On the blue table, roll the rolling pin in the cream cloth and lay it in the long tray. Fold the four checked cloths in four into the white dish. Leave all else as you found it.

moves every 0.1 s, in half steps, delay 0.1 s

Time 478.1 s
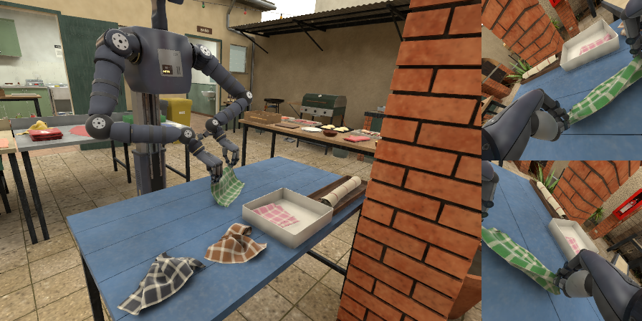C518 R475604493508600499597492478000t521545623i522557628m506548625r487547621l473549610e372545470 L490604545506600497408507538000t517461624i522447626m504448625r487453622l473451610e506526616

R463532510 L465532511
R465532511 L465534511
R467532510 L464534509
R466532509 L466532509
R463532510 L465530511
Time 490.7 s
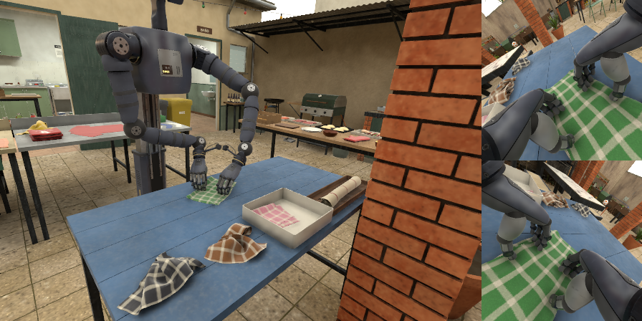C518 R461625524516599496497497400046t515515625i521576625m504578625r487577621l472578609e386555516 L486625516485599505552503585047t515486624i521424626m504423625r487423621l473420609e514514577

Rt500504500i500495500m500495500r500495500l500495500 L500506500t500495500i500505500m500504500r500505500l500504500
Rt500505500i500495500m500496500r500495500l500495500 Li500505500m500504500r500505500l500504500
Rt500505500i500495500m500496500r500495500l500495500 Lt499495500i500506500m500504500r500505500l500504500
Rt500506500i500495500m500496501r500495500l500495500 Lt499495500i500506500m500504500r500505500l500504500
Rt500506500i500495500m500496501r500495500l501495500 L498504499t499494500i500506500m500504500r500505500l500505500
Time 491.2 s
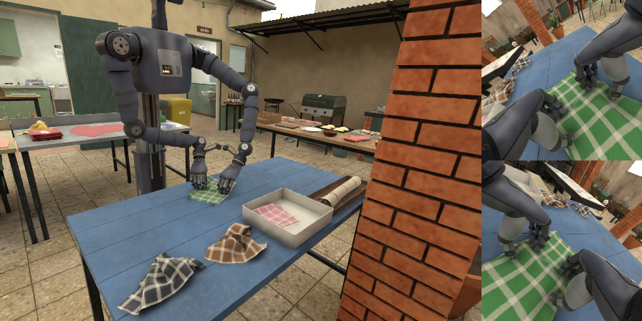C518 R461625525516599497497497400034t515520625i521567625m504571625r487568621l472569609e386555516 L486625516485599505552503585036t516483625i521434626m504430625r487432621l473428609e514514577

Rt500506500i500495500m500496500r500495500l501495500 Li500506500m500504500r500505500l500505500
Rt500506500i500495500m499495500r500495500l500495500 Lt500494500i500506500m500504500r500505500l500505500
R498508499t499506499i500495500m499495500r500495500l500495500 Lt500494500i500506500m500505500r500505500l500505500
Rt499507499i500495500m500496500r500495500l500495500 Lt500493500i500506500m500505500r500505500l500505500
R496506498t499506500i500494500m500496501r500495500l500495500 Lt500493500i500506500m500505500r500505500l500506500
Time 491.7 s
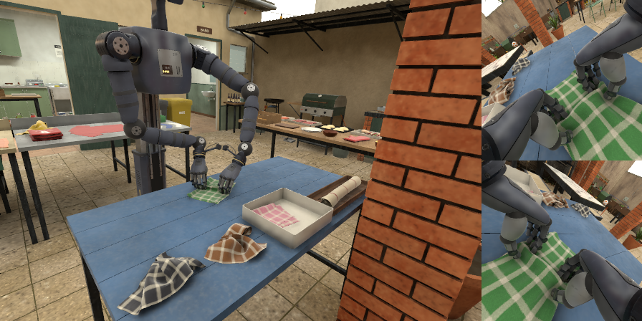C518 R461625524516599496497497400020t515527624i521560626m504565625r487561622l472562609e386555516 L485625516485599505552503585023t515477625i521442626m504436625r487439622l473435609e514514577

Rt500505500i500494500m500496501r500495500l500495500 Lt500493500i500507500m500505500r500505500l500506500
Rt500505500i500494500m500496501r500495500l500495500 L502506501t499493500i500507499m500505500r500505500l500506500
Rt500506500i500493499m500495500r500495500l500495500 Lt499493500i500506499m500505500r500505500l500506500
Rt500506500i500492498m500495500r500495500l500495500 Lt499492500i500504499m500505500r500505500l500506500
R497508503t500506500i500493498m500495500r500494500l500495500 Lt499491499m500506500r500505500l500506500
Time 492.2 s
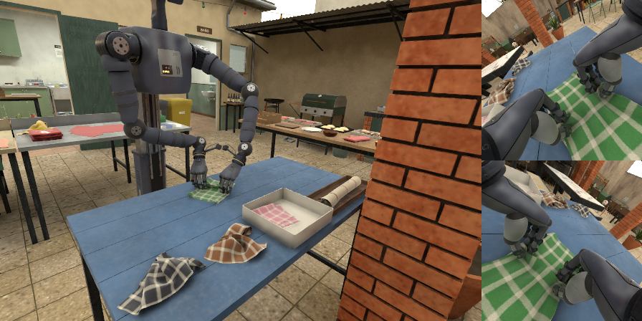C518 R461625524516599496497496400007t515534625i521552626m504559625r487553622l472553609e386555516 L485625516485599505552504585009t515470625i521451625m504442626r487447622l472444610e514514577

Rt500508499m500495500r500494500 L502506501t500496499m500506500r500505500l500506500
Rt500505499i499498499m499500500r500497500l501499500 Lt500493498m500502499
Rt501520493i498489496m500496498r500498499l501499500 L504504502t501478493i499509496m500505497
Rt503534485i498481492m500492496 Lt503464485i498516492m500508495
Rt505542476i498474487m501489495l500499500 L504506500t505455477i497521489m500511494
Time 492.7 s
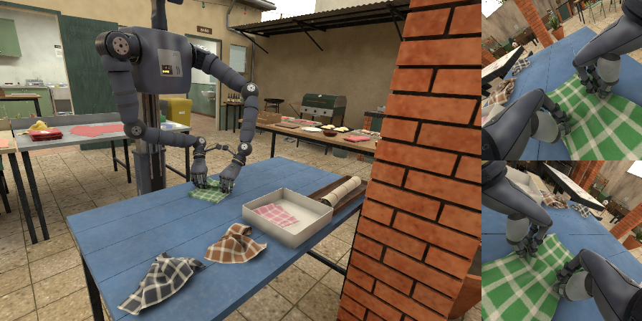C518 R461625524516599496497497400002t515537625i521552626m504556625r487549622l473549609e386555516 L485625516485599505552504585003t516467625i521452625m504446625r487453622l472451610e514514578

Rr502494497 L503506499i497522488
hold
hold
Rt505541477r500499500
R496508498 L503504499
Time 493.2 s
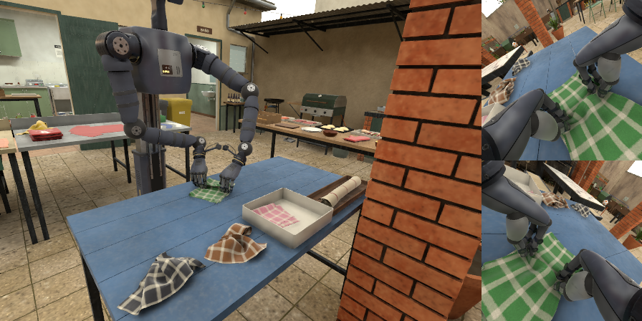C518 R461625524516599496497497400000t516538625i522552626m505554624r488544620l473549609e386555516 L485625517485599505552504585000t516464625i521450626m503448624r487453622l472451610e514514578

Rt505542477i497474487m500490496
Rr500499500
Ri497474487 L501506498
hold
hold
R496510498
hold
R496508498
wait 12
R496506498 L503502499
R496502498e503500488 L500500500
